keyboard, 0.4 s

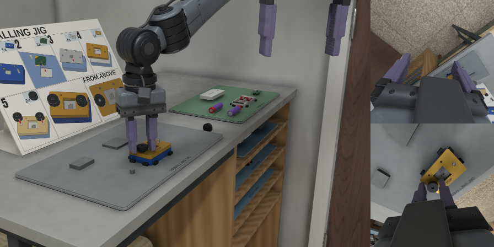R -90 335 837, 0 100 0, 93 0 37, 31. L 171 97 638, -2 100 1, -99 -1 -14, 94. Camera 382, 0 32 95, 100 0 0

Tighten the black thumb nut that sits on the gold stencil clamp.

R> q41
